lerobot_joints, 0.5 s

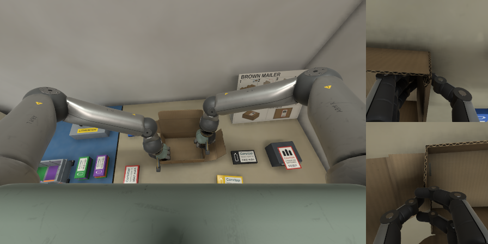R joints 76 22 -118 98 -60 -18 71, 418 -110 64, 1 -3 -100, -7 100 -3, 15, tips 0 -14 145, 23 -10 130, 0 18 147, -23 -13 129. L joints 67 27 -119 106 -55 -37 77, 366 120 31, 13 0 -99, -4 100 0, 17, tips 0 10 144, 23 -26 150, 0 -25 151, -23 -24 151. Torso joints 903. Base. Head 0 60. Camera 120 1 813, 50 0 -87, 0 -100 0
{"right_j1.pos": 75.8, "right_j2.pos": 22.4, "right_j3.pos": -118.3, "right_j4.pos": 98.4, "right_j5.pos": -59.5, "right_j6.pos": -18.5, "right_j7.pos": 71.0, "right_grip.pos": 12, "right_thumb_x.pos": 0.0, "right_thumb_y.pos": -14.1, "right_thumb_z.pos": 145.2, "right_index_x.pos": 23.0, "right_index_y.pos": -9.6, "right_index_z.pos": 130.0, "right_middle_x.pos": 0.0, "right_middle_y.pos": 18.4, "right_middle_z.pos": 146.6, "right_ring_x.pos": -23.0, "right_ring_y.pos": -12.9, "right_ring_z.pos": 129.1, "left_j1.pos": 67.2, "left_j2.pos": 27.3, "left_j3.pos": -118.7, "left_j4.pos": 106.4, "left_j5.pos": -54.6, "left_j6.pos": -37.0, "left_j7.pos": 76.8, "left_grip.pos": 14, "left_thumb_x.pos": 0.0, "left_thumb_y.pos": 9.8, "left_thumb_z.pos": 144.1, "left_index_x.pos": 23.0, "left_index_y.pos": -26.2, "left_index_z.pos": 150.4, "left_middle_x.pos": 0.0, "left_middle_y.pos": -25.1, "left_middle_z.pos": 150.7, "left_ring_x.pos": -23.0, "left_ring_y.pos": -24.2, "left_ring_z.pos": 150.9, "t1.pos": 903.1, "forward.pos": 0.0, "left.pos": 0.0, "turn_left.pos": 0.0, "pan.pos": 0.1, "tilt.pos": 59.9}

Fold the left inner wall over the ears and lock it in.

{"right_j1.pos": 74.8, "right_j2.pos": 21.9, "right_j3.pos": -118.8, "right_j4.pos": 97.1, "right_j5.pos": -59.1, "right_j6.pos": -18.1, "right_j7.pos": 70.4, "right_grip.pos": 12, "right_thumb_x.pos": 0.0, "right_thumb_y.pos": -14.3, "right_thumb_z.pos": 145.2, "right_index_x.pos": 23.0, "right_index_y.pos": -2.4, "right_index_z.pos": 136.0, "right_middle_x.pos": 0.0, "right_middle_y.pos": 19.1, "right_middle_z.pos": 146.7, "right_ring_x.pos": -23.0, "right_ring_y.pos": -4.4, "right_ring_z.pos": 135.8, "left_j1.pos": 67.5, "left_j2.pos": 26.7, "left_j3.pos": -118.5, "left_j4.pos": 106.2, "left_j5.pos": -55.6, "left_j6.pos": -36.7, "left_j7.pos": 77.0, "left_grip.pos": 0, "left_thumb_x.pos": 0.0, "left_thumb_y.pos": -6.7, "left_thumb_z.pos": 135.4, "left_index_x.pos": 23.0, "left_index_y.pos": -23.5, "left_index_z.pos": 149.7, "left_middle_x.pos": 0.0, "left_middle_y.pos": -19.5, "left_middle_z.pos": 150.4, "left_ring_x.pos": -23.0, "left_ring_y.pos": -18.5, "left_ring_z.pos": 149.5, "t1.pos": 902.3, "forward.pos": 0.0, "left.pos": -0.1, "turn_left.pos": 0.0, "pan.pos": 0.0, "tilt.pos": 59.9}
